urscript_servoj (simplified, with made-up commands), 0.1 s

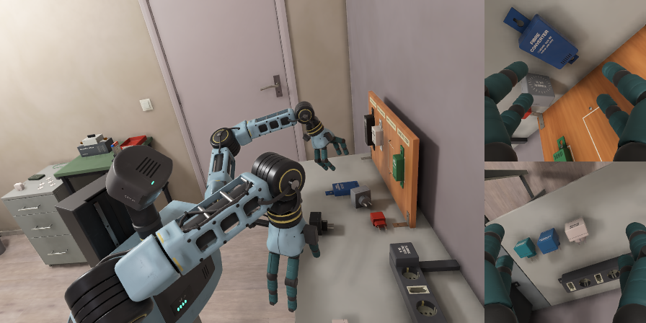R joints 140 3 -106 67 140 -99 -28, 410 33 226, 0 0 -100, 0 100 0, 112, tips 19 -66 131, 19 66 131, -19 66 131, -19 -66 131. L joints 50 128 -46 92 -66 74 41, 311 652 138, 38 16 -91, 35 89 30, 70, tips 19 43 131, 19 -43 131, -19 -43 131, -19 42 131. Torso joints 482. Base. Camera 625 -337 688, -54 72 -43, 84 50 -21
right: servoj([2.4397, 0.0440, -1.8453, 1.1730, 2.4479, -1.7362, -0.4917])
right: rq_move(0)
right: set_thumb([0.019, -0.066, 0.131])
right: set_index([0.019, 0.066, 0.131])
right: set_middle([-0.019, 0.066, 0.131])
right: set_ring([-0.019, -0.066, 0.131])
left: servoj([0.8731, 2.2306, -0.8050, 1.6025, -1.1433, 1.2989, 0.7151])
left: rq_move(96)
left: set_thumb([0.019, 0.043, 0.131])
left: set_index([0.019, -0.043, 0.131])
left: set_middle([-0.019, -0.043, 0.131])
left: set_ring([-0.019, 0.042, 0.131])
set_torso([0.482])
set_base([0.000, 0.000, 0.0000])

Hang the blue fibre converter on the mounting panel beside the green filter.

left: servoj([0.7289, 2.2071, -0.7404, 1.5481, -1.1061, 1.3830, 0.9947])
left: set_middle([-0.019, -0.042, 0.131])
left: set_ring([-0.019, 0.043, 0.131])
set_base([0.000, 0.000, -0.0002])
